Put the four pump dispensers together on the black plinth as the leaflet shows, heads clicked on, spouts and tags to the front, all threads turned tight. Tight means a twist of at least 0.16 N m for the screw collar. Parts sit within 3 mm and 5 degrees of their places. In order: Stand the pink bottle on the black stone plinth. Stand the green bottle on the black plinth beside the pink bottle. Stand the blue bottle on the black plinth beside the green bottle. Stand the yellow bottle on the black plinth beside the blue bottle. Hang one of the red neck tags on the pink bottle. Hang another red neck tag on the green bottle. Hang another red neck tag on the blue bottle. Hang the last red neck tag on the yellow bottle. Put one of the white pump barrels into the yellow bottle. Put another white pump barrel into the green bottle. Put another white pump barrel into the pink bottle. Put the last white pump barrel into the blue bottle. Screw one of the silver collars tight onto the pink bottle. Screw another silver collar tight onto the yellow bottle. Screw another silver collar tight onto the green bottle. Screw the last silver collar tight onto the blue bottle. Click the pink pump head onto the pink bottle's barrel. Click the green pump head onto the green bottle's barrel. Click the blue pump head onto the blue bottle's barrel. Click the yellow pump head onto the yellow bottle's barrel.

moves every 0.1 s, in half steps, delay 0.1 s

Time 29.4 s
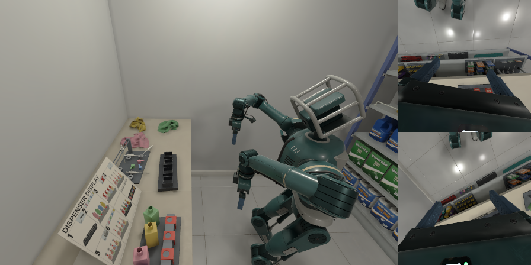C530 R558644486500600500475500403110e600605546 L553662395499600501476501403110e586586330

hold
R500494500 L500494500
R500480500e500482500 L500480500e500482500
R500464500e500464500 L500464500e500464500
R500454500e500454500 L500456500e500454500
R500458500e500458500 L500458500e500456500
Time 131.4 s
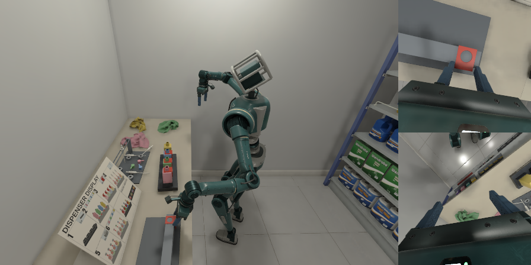C530 R512633598500600500460500408110e563594650 L478702393461592498495500600042e569664422

hold
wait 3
L500474504
L499444513
L496422535
L496414557499498498500
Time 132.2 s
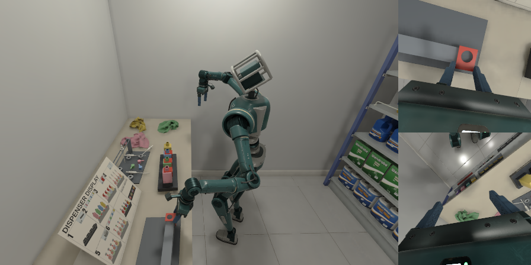C530 R512633598500600500460500408110e563594650 L478696395461592498495500600041e569663421

L496414571
L493416578500498500500
L493420583
L493424585502498499500
L493438592502498499500e463474483
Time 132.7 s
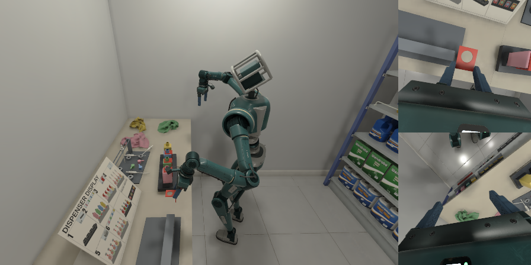C530 R512633598500600500460500408110e563594650 L477674413461592497494501600041e565659418

L492454602500498500500e465462479
L493474609500498500500e465464482
L493488611
L492494614502498499500
L490498615
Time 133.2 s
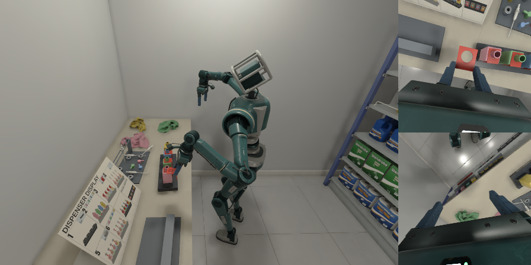C530 R512633598500600500460500408110e563594650 L475664441461592496492501600041e555651413

L490498615
L490498615501498502500
L490498615
L491500612
L491500612502498499500
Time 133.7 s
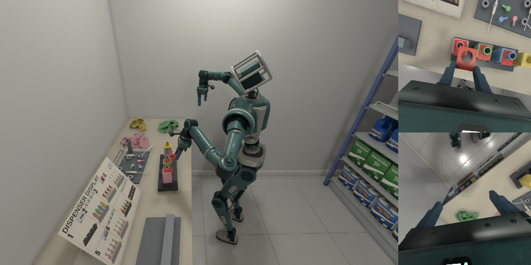C530 R512633598500600500460500408110e563594650 L473664471462592495490501600041e533632412

L491502612502496499500e394348568
L488506612e400368592
L488512615501500502500e406398610
L489518614501500502500e414428621
L489524614503498501500
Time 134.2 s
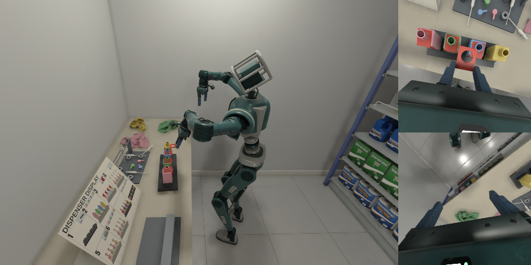C530 R512633598500600500460500408110e563594650 L471665501463593494488501599041e506597432

L483530611
L476532600
L468528568
L463522531
L472512508
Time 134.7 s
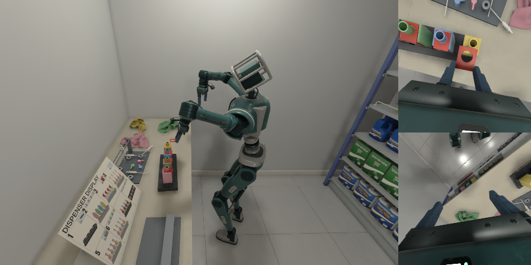C530 R512633598500600500460500408110e563594650 L468673527464593494487501599041e491590461

hold
hold
hold
hold
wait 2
L487504501500496500500
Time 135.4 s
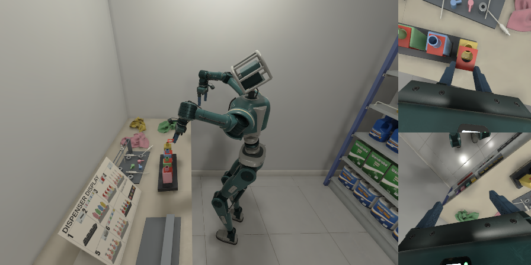C530 R512633598500600500460500408110e563594650 L464675528463593495487500599041e490591462

L476510499500494500500
L475512497502494499500
L480508498503496501500
hold
L497502499
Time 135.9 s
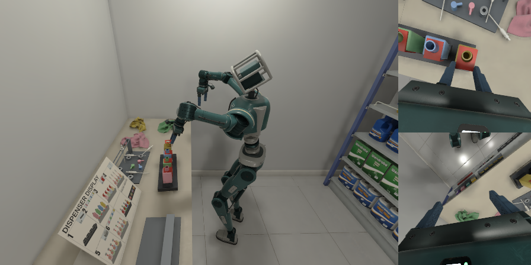C530 R512633598500600500460500408110e563594650 L459677528464593495483499599041e489592463

L500504500
L500510500
L500512500
L500510500
L498506501
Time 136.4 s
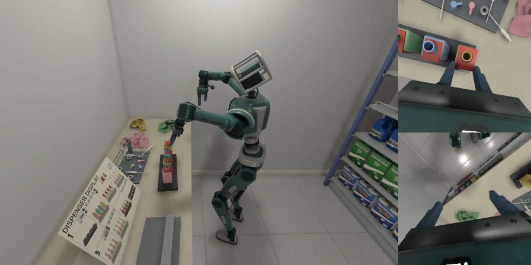C530 R512633598500600500460500408110e563594650 L459679528463593495483499599041e489593464

hold
hold
hold
L502510499
L502520499e494516502
L500522500
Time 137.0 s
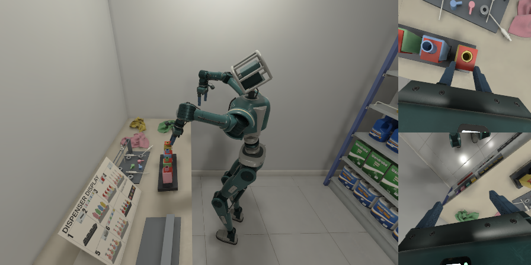C530 R512633598500600500460500408110e563594650 L459680528463593495483499599041e489594464

L498516501500500500510
L500510500500500500503
hold
L502496499
L502492499500500500512
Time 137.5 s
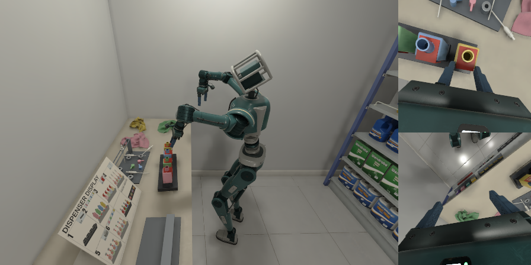C530 R512633598500600500460500408110e563594650 L459684528463593495483499599044e487596465

hold
hold
hold
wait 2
L502474499
L505448492
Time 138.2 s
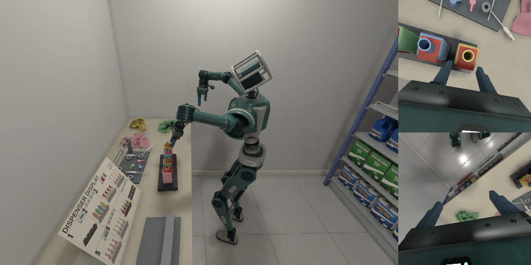C530 R512633598500600500460500408110e563594650 L459683528463593495483499599056e488596464

L519432471502500492500
L539432446502500485500
L549438428503500479500e552478415
L554448421503500475500
L557452421503500472500
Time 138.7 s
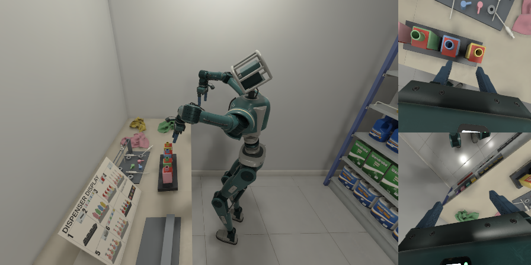C530 R512633598500600500460500408110e563594650 L466667517472596496483499599056e496589450

L558454420503500472500
L557454419503500475500
L555454420503500475500
L549462431502500480500
L535472447500500486500
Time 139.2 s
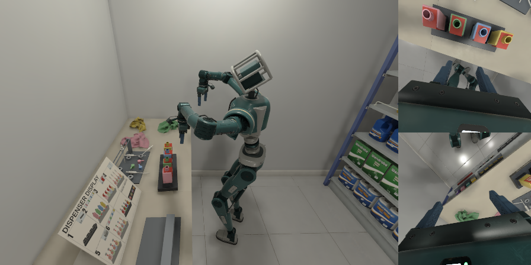C530 R512633598500600500460500408110e563594650 L480654496494600500483499599056e513597426

L519484471
hold
L501500497
hold
hold
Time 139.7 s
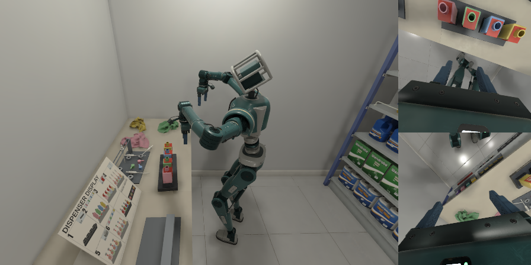C530 R512633598500600500460500408110e563594650 L485650489500600500483500599056e517603421

hold
B500500505
B500500515
B500500527
B500500537
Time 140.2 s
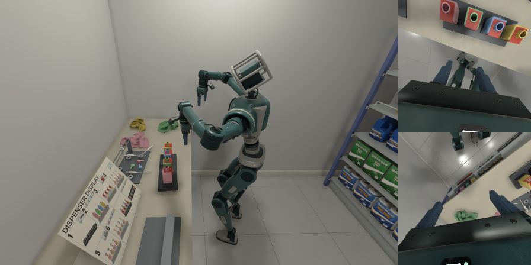C530 R510633596500600500462500408110e561594650 L486650487500600500482500598056e519603420

B500500546
B501499555
B501499563
B501499570
B500500575
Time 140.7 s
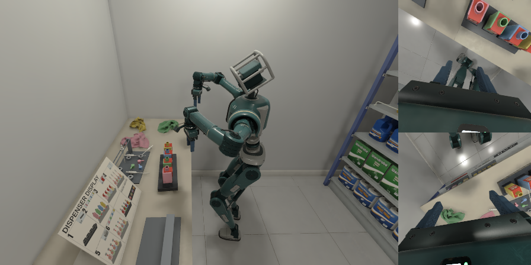C530 R500633581500600500479500402110e540594643 L495650469500600500464500593056e541603409

L500500500 B500499579
B501499581
B501499581
B501500580
B500499578
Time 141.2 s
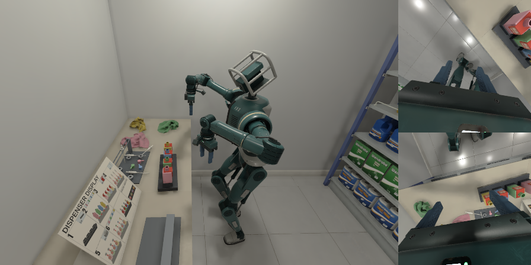C530 R490633553500600500508500400110e510594623 L517650444500600500439500579056e578603399

B501499575
B501499570
B501500564
B500500556
B500500547
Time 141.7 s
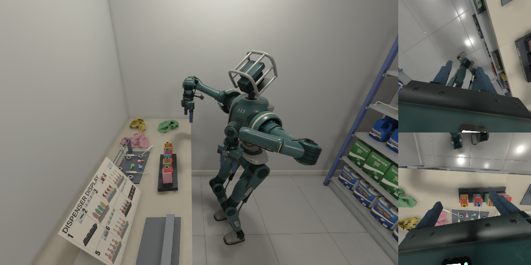C530 R488633525500600500534500406110e489594598 L543650427500600500420500560056e614603401

B500499537
B500499527
B500500516
hold
hold
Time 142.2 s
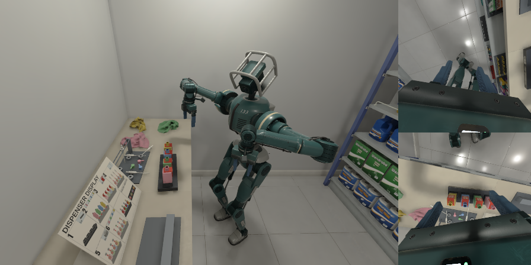C530 R490633512500600500545500411110e481594585 L557650422500600500413500550056e630603404

hold
hold
hold
R483512514498522501500
R465524527496546500460
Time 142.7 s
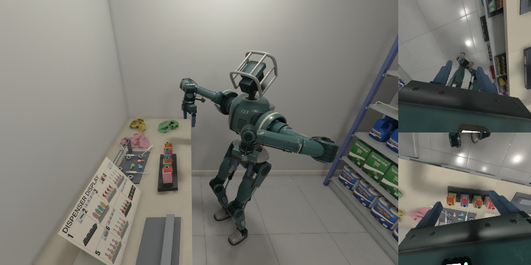C530 R490633512500600500545500411110e482594585 L557650422500600500413500550056e630603404

R454534536493564500460
R453540537491574501460
R454540536491580501460
R457538532490580499460e509516551
R458536531489580498460e511514547
